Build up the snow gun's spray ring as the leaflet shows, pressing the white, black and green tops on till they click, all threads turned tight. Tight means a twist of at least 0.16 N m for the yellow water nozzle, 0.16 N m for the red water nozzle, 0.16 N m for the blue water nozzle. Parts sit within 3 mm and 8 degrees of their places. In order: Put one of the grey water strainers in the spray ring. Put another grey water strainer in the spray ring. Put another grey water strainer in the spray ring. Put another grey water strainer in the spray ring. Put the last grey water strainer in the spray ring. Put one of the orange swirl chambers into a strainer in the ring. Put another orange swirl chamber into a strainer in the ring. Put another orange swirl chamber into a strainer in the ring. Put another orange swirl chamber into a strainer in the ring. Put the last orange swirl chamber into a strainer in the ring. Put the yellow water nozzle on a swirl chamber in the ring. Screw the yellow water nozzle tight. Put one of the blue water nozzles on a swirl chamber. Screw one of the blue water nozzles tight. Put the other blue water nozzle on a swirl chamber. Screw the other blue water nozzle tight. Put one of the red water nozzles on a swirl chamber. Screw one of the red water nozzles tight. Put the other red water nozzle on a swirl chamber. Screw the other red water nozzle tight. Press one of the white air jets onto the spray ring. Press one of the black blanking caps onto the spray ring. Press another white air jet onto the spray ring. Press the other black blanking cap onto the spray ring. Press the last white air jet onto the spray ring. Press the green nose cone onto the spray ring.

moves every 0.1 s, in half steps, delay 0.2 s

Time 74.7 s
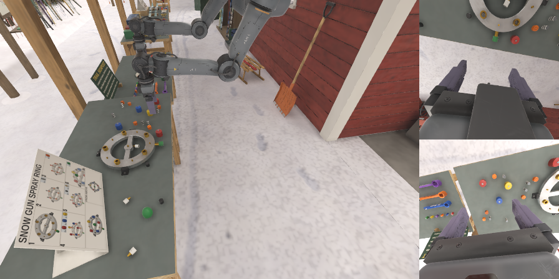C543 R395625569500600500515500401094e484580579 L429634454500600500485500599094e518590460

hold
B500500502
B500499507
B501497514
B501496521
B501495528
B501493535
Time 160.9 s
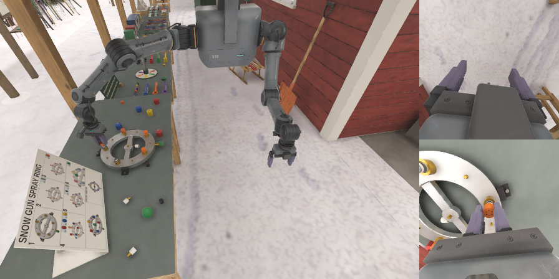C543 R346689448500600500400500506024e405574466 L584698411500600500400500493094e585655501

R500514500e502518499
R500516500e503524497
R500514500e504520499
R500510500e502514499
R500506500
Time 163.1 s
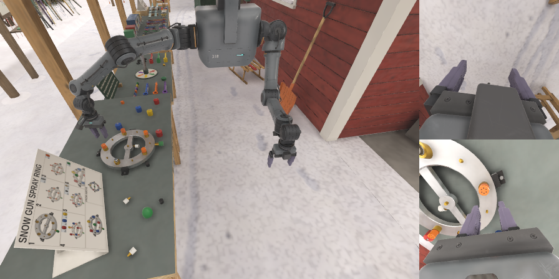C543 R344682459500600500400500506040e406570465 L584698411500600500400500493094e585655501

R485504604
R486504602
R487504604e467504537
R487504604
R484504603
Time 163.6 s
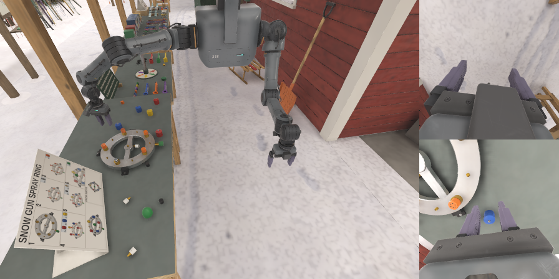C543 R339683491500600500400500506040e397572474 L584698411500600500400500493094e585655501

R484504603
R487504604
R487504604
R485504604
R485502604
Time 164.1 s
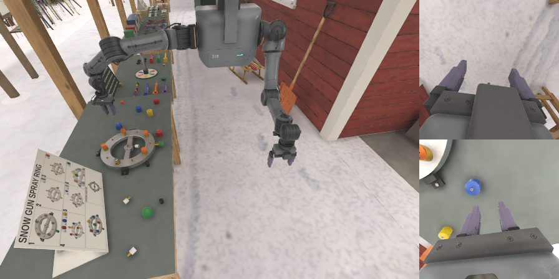C543 R335684517500600500400500506040e390576485 L584698411500600500400500493094e585655501

R484502603
R486504602
R487504604
R487504604
R487504604
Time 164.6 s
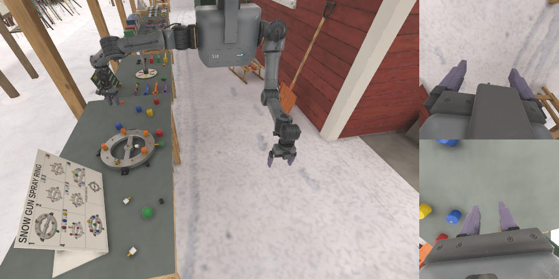C543 R331685545500600500400500506040e381579505 L584698411500600500400500493094e585655501

R486506602
R486514594
R488522579
R494532550
R498536523
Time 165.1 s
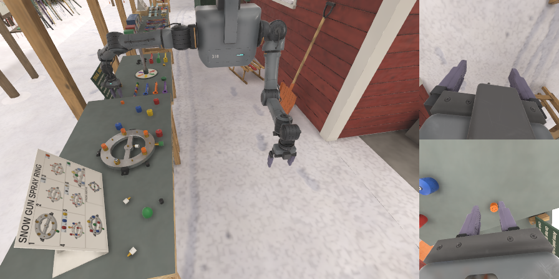C543 R327687573501600500400501506040e377582532 L584699411500600500400500493094e585655501

R499524504
hold
hold
hold
R499512502
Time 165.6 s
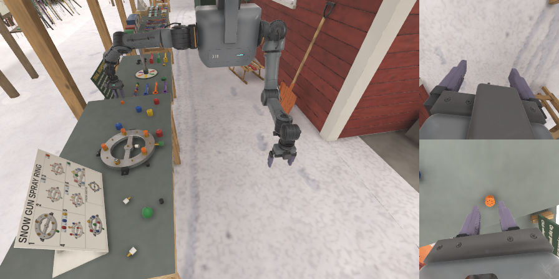C543 R326694580500600500400500506040e379585542 L584698411500600500400500493094e585655501

R499526502
R501532502
R500530500
R500530500
R500530500
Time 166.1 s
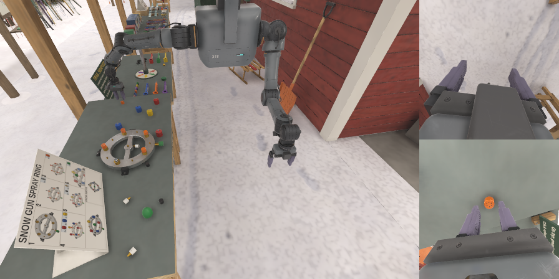C543 R326698581500600500400500506040e379588545 L584699411500600500400500493094e585655501

R500524500
R500518500
R498510501
R500504500
hold
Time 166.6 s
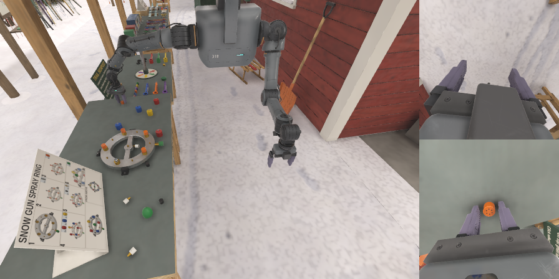C543 R326706581500600500400500506040e381593549 L584698411500600500400500493094e585655501

hold
R500500500500500500480
hold
hold
hold
hold
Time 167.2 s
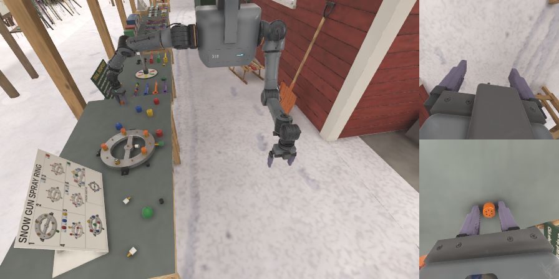C543 R326706581500600500400500506037e381593549 L584698411500600500400500493094e585655501

hold
R500488494
R504468484
R508458462
R518458434
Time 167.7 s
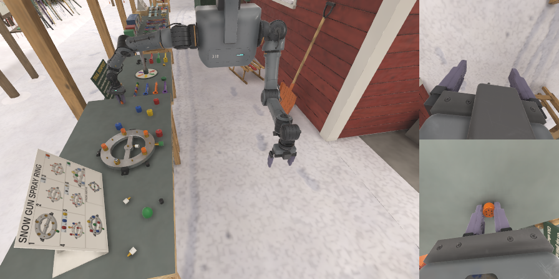C543 R326704580500600500400500506023e381592548 L584699411500600500400500493094e585655501

R527466413
R528472404
R527478400
R528482402
R529484400
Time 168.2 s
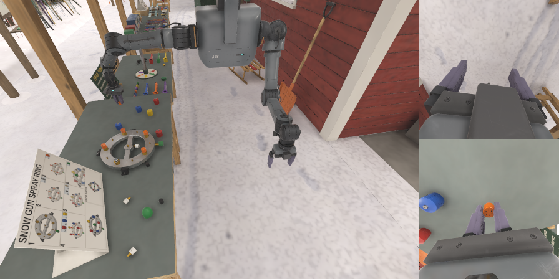C543 R332694559500600500400500506023e378581522 L584698411500600500400500493094e585655501

R529486400e528484409
R527488400e530482410
R528488402e533478422
R529488400
R529490398
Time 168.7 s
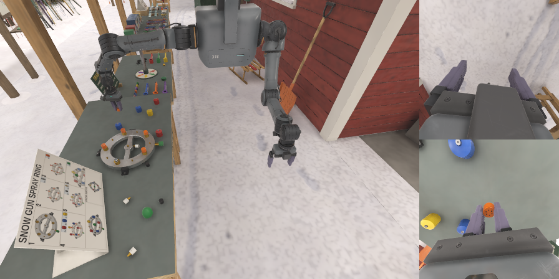C543 R340690532500600500400500506023e384575496 L584698411500600500400500493094e585655501

R527492398
R527492400
R529492400
R529492400
R529494400e542476459
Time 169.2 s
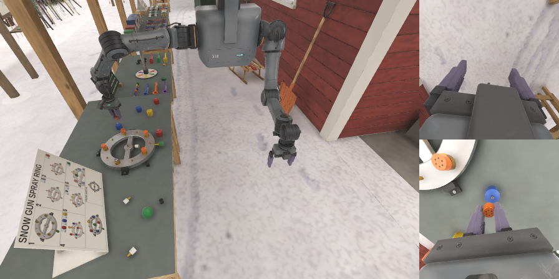C543 R348687504500600500400500506023e395569477 L584699411500600500400500493094e585655501

R527494400e541478463
R527494400e542482465
R527494398e542484467
R527494398e538486472
R527496400e534490475
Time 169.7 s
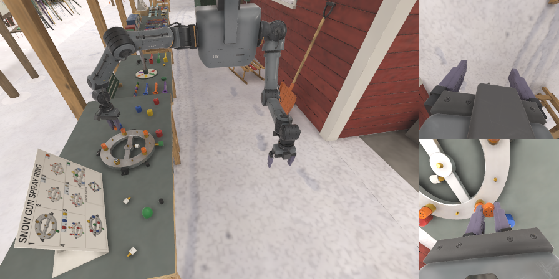C543 R356686476500600500400500506023e407563466 L584699411500600500400500493094e585655501

R529496400e533492478
R529498398e530496481
R527498398e529508479
R527500400e536524473
R528506404e541538469
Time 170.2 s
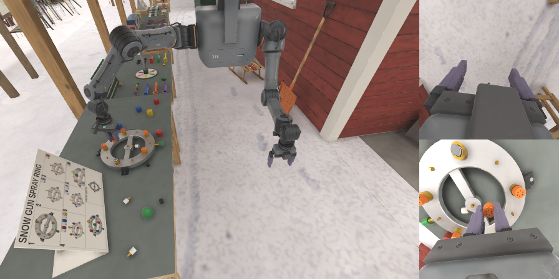C543 R364685448500600500400500506023e416561459 L584699411500600500400500493094e585655501

R526510411e536550473
R520514427e527552480
R513520452e515546487
R507520475e505534496
Re502516499
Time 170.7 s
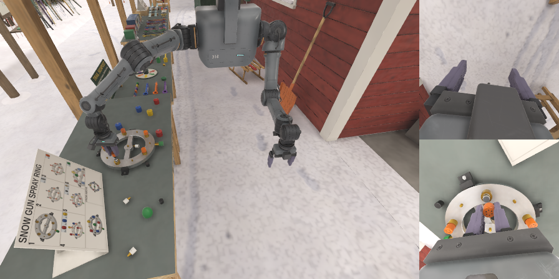C543 R371687424500600500400500506023e426572452 L584698411500600500400500493094e585655501

hold
hold
hold
R500504500499500502500
R498506501
R498510501498500501500e504516499
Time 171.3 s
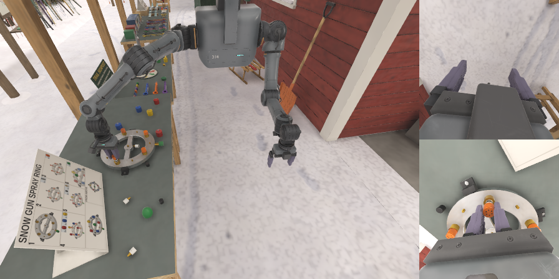C543 R372689422500600500400500506023e426576452 L584698411500600500400500493094e585655501

R498512499e502522499
R502516499e502520499
R500516500e500518500
R500514500e502518501
R500510500e502518499
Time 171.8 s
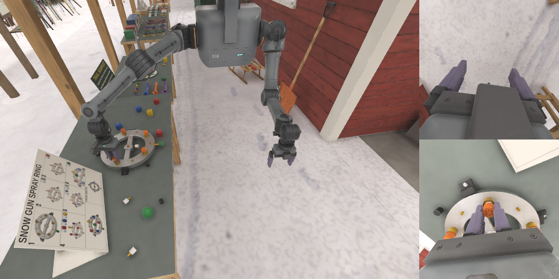C543 R372693422500600499400500506023e427581451 L584699411500600500400500493094e585655501

hold
hold
hold
R500502500500500500530
hold
